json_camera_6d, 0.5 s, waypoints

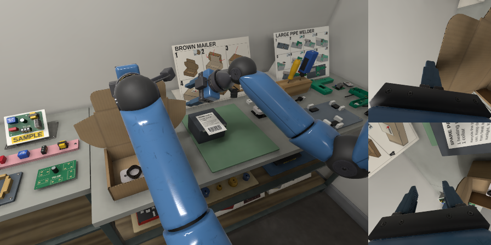R 21 -101 686, -62 18 76, 1 97 -22, 59. L -159 -117 526, -35 -32 88, 12 92 38, 0. Base. Camera 566, 1 -75 -66
{"right": {"position": [0.021, -0.101, 0.686], "rotation": [0.784, 0.127, 0.607, 0.014, 0.975, -0.222], "gripper": 0.059}, "left": {"position": [-0.159, -0.117, 0.526], "rotation": [0.930, -0.242, 0.278, 0.124, 0.916, 0.381], "gripper": 0.000}, "base": [0.000, 0.000, 0.000]}

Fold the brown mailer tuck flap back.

{"right": {"position": [0.021, -0.101, 0.685], "rotation": [0.784, 0.128, 0.607, 0.014, 0.975, -0.222], "gripper": 0.059}, "left": {"position": [-0.142, -0.068, 0.512], "rotation": [0.929, -0.240, 0.280, 0.121, 0.916, 0.381], "gripper": 0.000}, "base": [0.000, 0.000, 0.000]}
